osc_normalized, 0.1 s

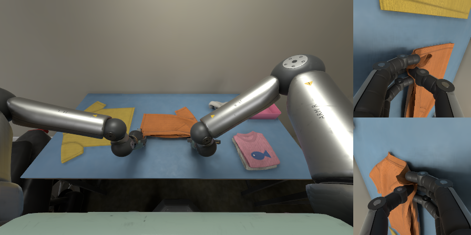R 489 -107 29, 64 0 -77, -77 0 -64, 2, tips 0 -6 142, 23 -2 142, 0 14 147, -23 5 144. L 489 201 28, 65 1 -76, 76 0 65, 0, tips 0 3 142, 23 3 141, 0 -15 148, -23 -2 143. Base. Head 0 49. Camera 133 1 602, 66 0 -75, 0 -100 0

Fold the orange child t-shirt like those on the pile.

[0.000, 0.000, 0.000, 0.000, 0.000, 0.000, 1.00, 0.000, 0.000, 0.000, 0.000, 0.009, 0.001, 0.000, 0.000, 0.000, 0.000, 0.000, 0.000, 0.000, 0.000, 0.000, 0.000, 0.000, 0.000, 1.00, 0.000, 0.006, 0.003, 0.000, -0.006, 0.010, 0.000, -0.007, 0.001, 0.000, 0.000, 0.000, 0.000, 0.000, 0.000, 0.000, 0.000]
